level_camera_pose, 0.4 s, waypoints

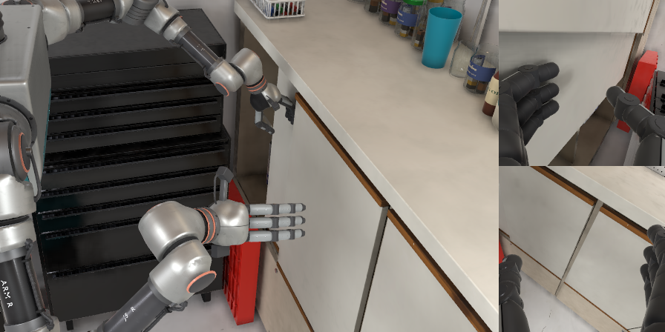R 70 729 882, 68 36 64, 73 -37 -57, 126, tips 0 -75 145, 23 74 147, 0 74 147, -23 74 147. L 151 972 1622, 51 86 11, -80 51 -31, 50, tips 0 36 145, 23 -32 146, 0 -32 146, -23 -32 146. Base. Camera 1930, 3 57 82, 100 -6 0
R518682471568536564573463443126t500500500i500500500m500500500r500500500 L538743655551586511420551469050t500500500i500500500m500500500r500500500 B500500500

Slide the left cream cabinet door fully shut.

R518683471568536564573463443126 L540744656550586511420551469053i500496501m500496501r500497501
